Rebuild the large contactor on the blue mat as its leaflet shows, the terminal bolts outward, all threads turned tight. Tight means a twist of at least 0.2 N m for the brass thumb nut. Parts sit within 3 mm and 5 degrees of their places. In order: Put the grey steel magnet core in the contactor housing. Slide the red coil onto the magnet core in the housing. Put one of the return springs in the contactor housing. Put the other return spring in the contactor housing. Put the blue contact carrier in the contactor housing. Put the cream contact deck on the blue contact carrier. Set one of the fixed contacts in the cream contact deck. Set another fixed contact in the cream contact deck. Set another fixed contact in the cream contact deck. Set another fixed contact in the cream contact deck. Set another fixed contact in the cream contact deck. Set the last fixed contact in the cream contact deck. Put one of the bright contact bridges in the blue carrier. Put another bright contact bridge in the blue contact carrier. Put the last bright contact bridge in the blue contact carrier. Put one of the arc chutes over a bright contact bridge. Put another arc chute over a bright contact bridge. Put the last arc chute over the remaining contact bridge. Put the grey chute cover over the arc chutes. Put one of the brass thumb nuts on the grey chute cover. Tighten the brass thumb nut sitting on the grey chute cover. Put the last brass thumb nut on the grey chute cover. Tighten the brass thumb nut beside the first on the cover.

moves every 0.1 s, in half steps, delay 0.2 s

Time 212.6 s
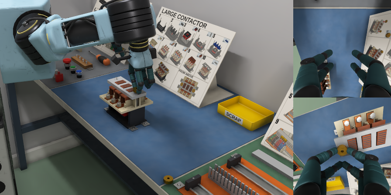C528 R498635524509600504462499593019t519483630i519518630m481506626r481495626e492558448 L482630591500600500580500560045t519531631i519470631m481470631r481530631e426547636

R486498516498364500500e504510502
R480498515498346500500t500498500
R477498509500338500500m500508503r500491503
R474498505500336500500t500499501m500510504r500489504
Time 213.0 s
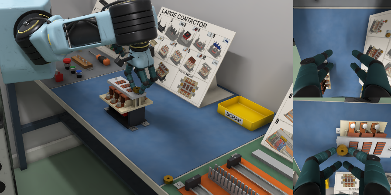C528 R497635526505600507422500563027t519479630i519522630m481510626r481491626e493560448 L482630591500600500580500560045t519531631i519470631m481470631r481530631e426547636

R476498499500336500500t500498501i500501501m500511504r500489504e504516496
R475498495500336500500r500492503e504514500
R477500491500336500500m500505501e504512500
R478500486500334502500m500503501r500497501e504512502
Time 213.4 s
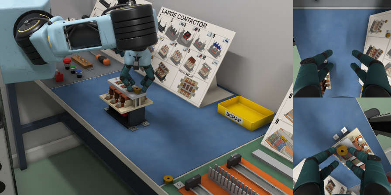C528 R494635526499600508400500492029t519478631i519523630m481518630r481482629e493562448 L482630591500600500580500560045t519531631i519470631m481470631r481530631e426547636

R482500482500334502500
R487498477500334502500
R493498477500336500500r500499500
R497500474500336500500e504512498
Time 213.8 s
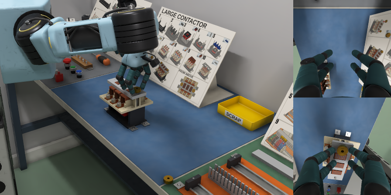C528 R490635524492600504453500412031t519477631i519523631m481523631r481477631e494565447 L482630591500600500580500560045t519531631i519470631m481470631r481530631e426547636

R503500475500336500500e502506502
R507500477500336500500e502504502
R512500482500336502500e502504504
R514498484500336502500e502506502
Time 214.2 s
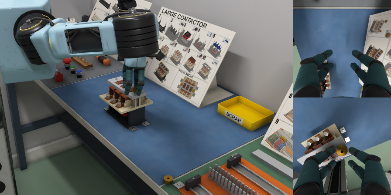C528 R490635520492600497538500408031t519477631i519523631m481523631r481477631e494566447 L482630591500600500580500560045t519531631i519470631m481470631r481530631e426547636

R519498490500334500500e502506502
R521498493500334500500e502506502
R520500500500334500500e502506502
R521500504500336500500e502508500
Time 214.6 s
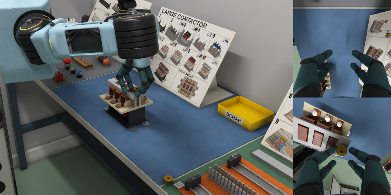C528 R493635518497600492596500471031t519477631i519523631m481523631r481477631e494567447 L482630591500600500580500560045t519531631i519470631m481470631r481530631e426547636

R519500508500336500500e502508498
R518498512500336500500e502508498
R514498516500336500500e500502500
R510498519500344498500
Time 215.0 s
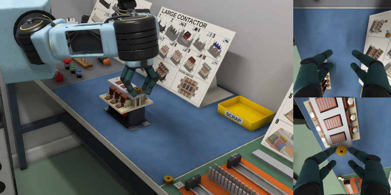C528 R497635519504600493583500556031t519477631i519523631m481523631r481477631e494568447 L482630591500600500580500560045t519531631i519470631m481470631r481530631e426547636

R506500515500384498500
hold
R498500502500470500500
hold
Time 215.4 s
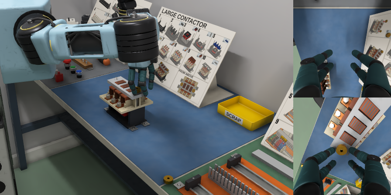C528 R499635521508600498521500598031t519477631i519523631m481523631r481477631e494569447 L482630591500600500580500560045t519531631i519470631m481470631r481530631e426547636

hold
R498498500
hold
Rt500506500i500494500m500494500r500506500
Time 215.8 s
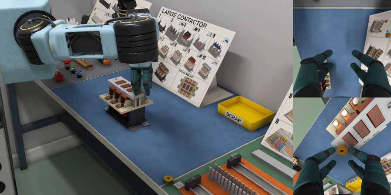C528 R499635522508600499513500599031t519477631i519523631m481523631r481477631e494569446 L482630591500600500580500560045t519531631i519470631m481470631r481530631e426547636

R498500500500502500500t500504499i500496499m500496499r500504499
R498500498500504500500t500511497i500483495m500483495r500517495
R498500498500506500500t500501500i500495500m500495500r500505500
R498498498500508498500t500499501i500502501r500503501
R498498498500508498500m500500502r500500502
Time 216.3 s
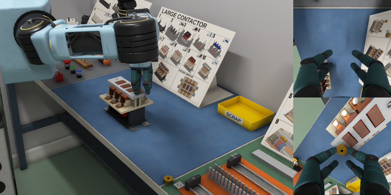C528 R499635521508600499515500599020t519481631i519517630m481512629r481487629e494569447 L482630591500600500580500560045t519531631i519470631m481470631r481530631e426547636

R498498496500516500500t500508497i500488496m500491497r500509497
R495500493500554500500t500518492i500473487m500477488r500523488
R490500487500600500500t500527487i500462477m500467478r500533478
R486498484500636500500m500473481r500527481e501492508
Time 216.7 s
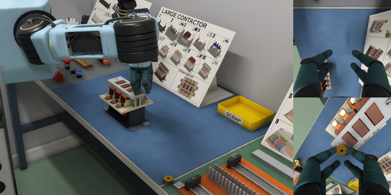C528 R499635521508600498524500597019t519482630i519517631m481506628r481494628e494569447 L482630591500600500580500560045t519531631i519470631m481470631r481530631e426547636

R482498484500654500500m500475483r500525483
R478498486500660500500
R475498491500662500500
R473498497500664500500e500494504
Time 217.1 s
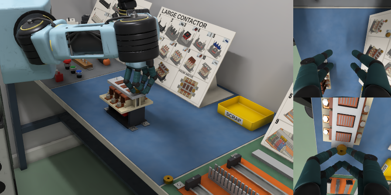C528 R497635518504600493584500554017t519483630i519516630m481505627r481495627e494568447 L482630591500600500580500560045t519531631i519470631m481470631r481530631e426547636

R474498503500664500500e500492504
R475498509500664500500e500492504
R477498513500664500500e498490504
R480498518500666500500
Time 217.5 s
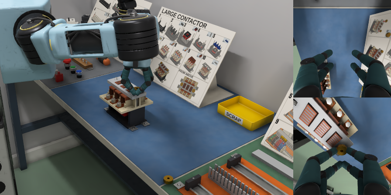C528 R493635518497600492595500469017t518483630i519516630m481505627r481495627e494567447 L482630591500600500580500560045t519531631i519470631m481470631r481530631e426547636

R484498522500666500500
R489498523500666500500
R495498525500664500500
R501498526500664498500e498488500
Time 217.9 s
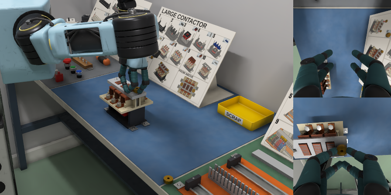C528 R490635520492600497536500407017t518483630i519516630m481505627r481495627e494566447 L482630591500600500580500560045t519531631i519470631m481470631r481530631e426547636

R505498526500664498500e498486502
R511498523502664498500e496484502
R516498520502664498500e496484500
R520498516502664498500e496484500
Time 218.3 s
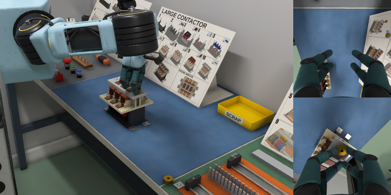C528 R490635524492600503451499413017t518483630i519516631m481505627r481495627e494565448 L482630591500600500580500560045t519531631i519470631m481470631r481530631e426547636

R522498512502664500500e496484502
R525498505502664500500
R524498501500664498500
R524498495500664498500
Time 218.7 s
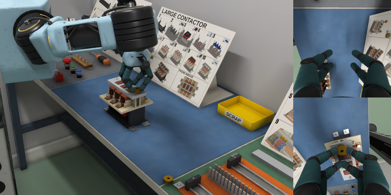C528 R493635527498600508402500482017t518483630i519517631m481505627r481495627e493562448 L482630592500600500580500560045t519531631i519470631m481470631r481530631e426547636

R523498489500664498500e497482506
R518498484502664498500e495480505
R514498482502656498500e495480507
R508498485500616498500
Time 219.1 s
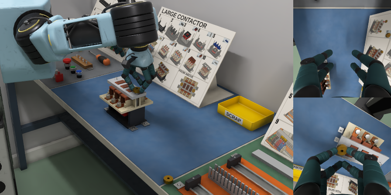C528 R497635526505600506424500565017t519483630i519516631m481505627r481495627e493560448 L482630591500600500580500560045t519531631i519470631m481470631r481530631e426547636

R505498489500568500500t500524489i500463477
hold
R500498498
hold
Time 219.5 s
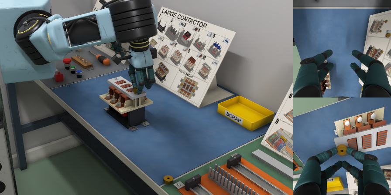C528 R499635524508600503464500593017t519483630i519516631m481505627r481495627e492558449 L482630591500600500580500560045t519531631i519470631m481470631r481530631e426547636

hold
R498498500500498500500t500518492i500470484m500480488r500520488
R496496500500488500500t500506498i500489496m500493497r500507497
R493496507500446500500t500499500i500501500m500501500r500499500
R489496511500400500500t500497500i500503500m500503500r500497500
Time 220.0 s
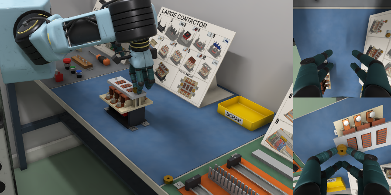C528 R499635524508600503465500594018t519483630i519516631m481505627r481495627e492558449 L482630591500600500580500560045t519531631i519470631m481470631r481530631e426547636

R484498514500364500500t500495500i500505500m500505500r500495500e504512498
R479498513500346500500t500494500i500506500m500512502r500488502e504514498
R477500509500338500500t500495501i500505500m500513503r500487503e504514498
R476500505500336500500t500499501i500502500m500511503r500489503e504518498
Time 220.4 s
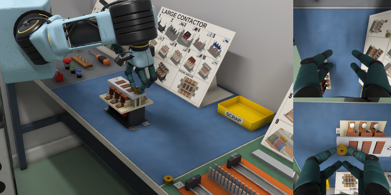C528 R497635526505600507424500565027t519478630i519521631m481509628r481491628e493560448 L482630591500600500580500560045t519531631i519470631m481470631r481530631e426547636

R476500499500334500500m500507502r500493502e504518498
R475498495500334500500m500504501r500496501e504516498
R477498491500334500500e506518497
R478498486500336500500m500502500r500498500e504512500
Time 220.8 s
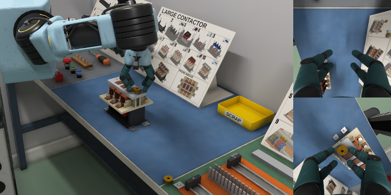C528 R494635526498600508402500482032t519476631i519524631m481521631r481479631e493563447 L482630591500600500580500560045t519531631i519470631m481470631r481530631e426547636

R482500482500336500500
R485500478500336502500
R491500477500334502500
R497498476500334502500e504512502
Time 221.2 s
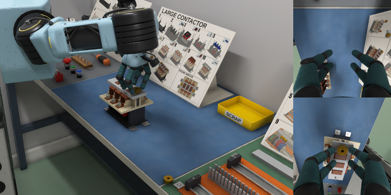C528 R490635524493600504452500413032t519476631i519524631m481523631r481477631e494565447 L482630591500600500580500560045t519531631i519470631m481470631r481530631e426547636

R503498475500334500500e502506502
R507498477500334500500e502504502
R512500480500336500500e502504502
R514500484500336500500e502506502
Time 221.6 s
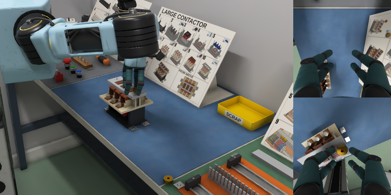C528 R490635520492600497538500407032t519476631i519524631m481523631r481477631e494566447 L482630591500600500580500560045t519531631i519470631m481470631r481530631e426547636

R519500488500336500500e502508500
R521498493500334500500e502508500
R522498497498334500500e502504502
R521498504498334500500e502504502
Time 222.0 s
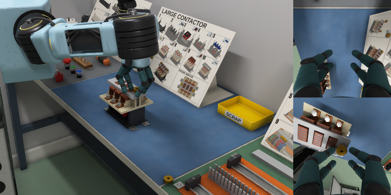C528 R493635518498600492596500470032t519476631i519524631m481524631r481477631e494567447 L482630591500600500580500560045t519531631i519470631m481470631r481530631e426547636

R519500510498336500500e502504502
R518500514500336500500e500504500
R514500516500336500500e500504502
R510498519500342500500
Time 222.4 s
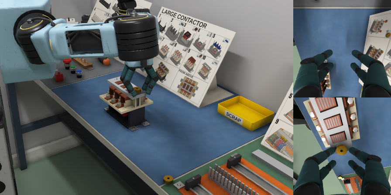C528 R497635518505600493583500556032t519476631i519524631m481524631r481476631e494568447 L482630591500600500580500560045t519531631i519470631m481470631r481530631e426547636

R506498513500384500500
R501500508500432500500
hold
hold
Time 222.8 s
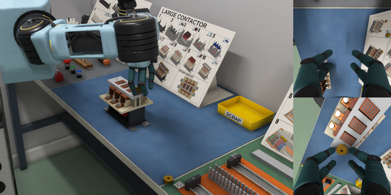C528 R499635521508600498521500598032t519476631i519524631m481524631r481476631e494569447 L482630591500600500580500560045t519531631i519470631m481470631r481530631e426547636

hold
R498498500
Rt500507500i500494500m500494500r500506500
R498498500500502500500t500504499i500496499m500497499r500503499
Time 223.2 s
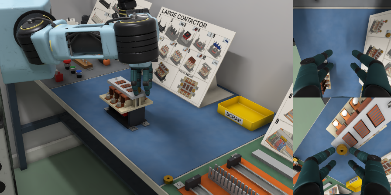C528 R499635521508600499514500599032t519476631i519524631m481524631r481476631e494569447 L482630591500600500580500560045t519531631i519470631m481470631r481530631e426547636

R498500498500504500500t500511496i500484495m500484495r500516495
R498500498500506500500t500501500i500495500m500496500r500504500
R498500498500506500500t500499500i500502501m500498501r500502501
R498498498500508500500m500500502r500500502
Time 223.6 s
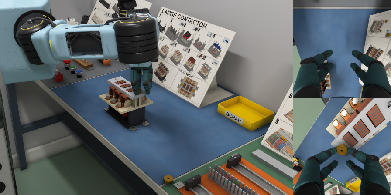C528 R499635521508600499515500599021t519481630i519518630m481514629r481486629e494569447 L482630591500600500580500560045t519531631i519470631m481470631r481530631e426547636

R496500498500516498500m500498501r500502501
R495500493500554498500t500502500i500497500m500499500r500501500
R490500487500598498500t500512496i500481493m500485493r500516493
R488500483500636500500t500521491i500468484m500472484r500528484e500492504
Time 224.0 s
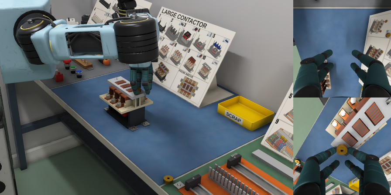C528 R499635521509600498525500597024t519480631i519520631m481514631r481486631e494569447 L482630591500600500580500560045t519531631i519470631m481470631r481530631e426547636

R484498484502654500500t500525488i500463478m500468479r500532479
R480498486500660500500i500465479m500475483r500525483
R477498491500662500500t500525488i500464479m500475483r500525483
R475498495500664500500e500496502
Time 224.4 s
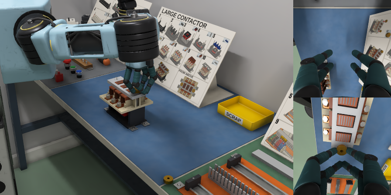C528 R497635518505600493585500553017t518483630i519516630m481505627r481495627e494568447 L482630591500600500580500560045t519531631i519470631m481470631r481530631e426547636

R474498501500664500500e500494502
R474498505500664498500e500494502
R477498511500664500500e498492502
R480498515500664500500
